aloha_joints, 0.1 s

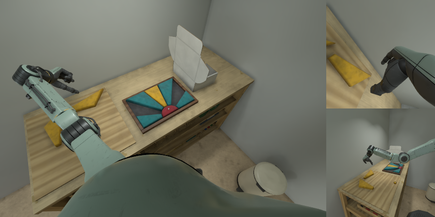R joints -34 55 54 -34 -78 4, 800 327 195, 14 -47 -87, 96 30 0, 59, tips 19 3 149, 19 109 150, 8 52 89, -13 48 79. Torso joints 678. Base. Camera 100 -19 788, 56 -15 -82, -27 -96 0
[-0.588, 0.959, 0.938, -0.597, -1.353, 0.075, 0.51, 0.019, 0.003, 0.149, 0.019, 0.109, 0.150, 0.008, 0.052, 0.089, -0.013, 0.048, 0.079, 0.678, 0.000, 0.000, 0.000]

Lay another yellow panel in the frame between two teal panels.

[-0.588, 0.965, 0.946, -0.595, -1.365, 0.067, 0.51, 0.020, 0.003, 0.149, 0.019, 0.109, 0.150, 0.008, 0.052, 0.089, -0.013, 0.048, 0.079, 0.650, 0.000, 0.000, 0.000]
